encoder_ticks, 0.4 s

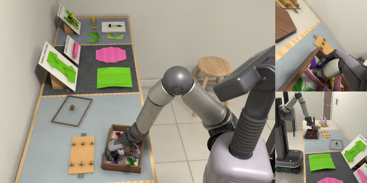R joints 144 -7 -3 127 -16 21 20, 465 -140 27, 0 0 -100, 100 3 0, 6, tips 12 26 105, 13 52 105, 5 37 62, -8 34 55. Torso joints 673. Base. Camera 281 586 982, 11 -78 -62, -99 -16 3
3685,1963,2019,3498,1871,2290,2270,6,12,26,105,13,52,105,5,37,62,-8,34,55,673,0,0,2048

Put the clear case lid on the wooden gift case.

3808,2003,2038,3514,1843,2180,2269,6,13,26,105,13,52,105,5,37,63,-8,34,55,673,0,0,2048
